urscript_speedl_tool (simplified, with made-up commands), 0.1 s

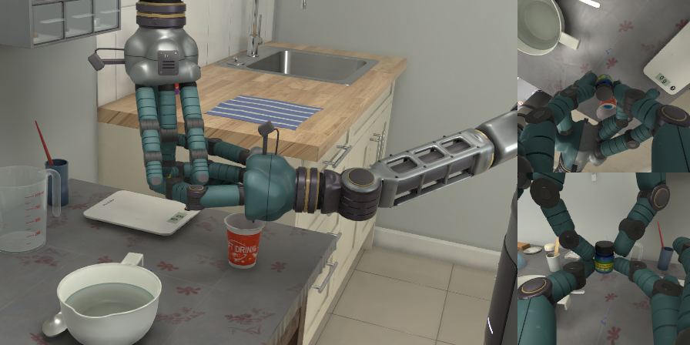R -135 448 1154, -100 1 5, 5 -1 100, 26, tips 0 -28 231, 37 124 232, 0 26 235, -37 124 232. L -147 406 1156, 3 100 -3, -28 3 96, 31, tips 0 31 232, 37 -164 207, 0 -28 235, -37 -164 206. Camera 641, 2 34 94, 100 -7 0

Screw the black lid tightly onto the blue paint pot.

right: speedl(in_tool([0.000, 0.000, 0.000, 0.00, 0.00, 0.00]), a=5)
right: rq_move(242)
right: set_thumb([0.000, 0.000, 0.000])
right: set_index([0.000, 0.000, 0.000])
right: set_middle([0.000, 0.000, 0.000])
right: set_ring([0.000, 0.000, 0.000])
left: speedl(in_tool([0.000, 0.000, 0.000, 0.00, 0.00, 0.00]), a=5)
left: rq_move(240)
left: set_thumb([0.000, 0.010, 0.000])
left: set_index([0.000, 0.000, 0.000])
left: set_middle([0.000, 0.012, 0.000])
left: set_ring([0.000, 0.000, 0.000])
